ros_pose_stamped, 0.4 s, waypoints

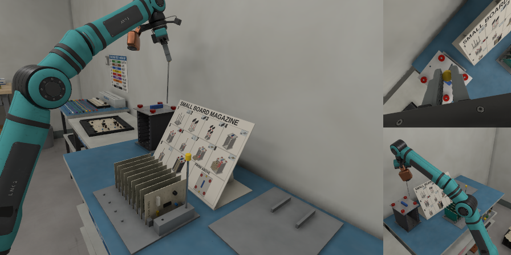R 823 33 444, 22 -22 -95, -71 -71 0, 14. Base. Camera 120 -718 463, 72 61 -32, 66 -75 4
pose: {position: {x: 0.8229, y: 0.0335, z: 0.4435}, orientation: {x: 0.913, y: -0.378, z: 0.144, w: 0.060}}
gripper: {position: 0.0145}
base: {forward: 0.0000, left: 0.0000, turn_left: 0.000}

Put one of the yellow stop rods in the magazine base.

pose: {position: {x: 0.8967, y: 0.1102, z: 0.4226}, orientation: {x: 0.935, y: -0.314, z: 0.154, w: 0.053}}
gripper: {position: 0.0072}
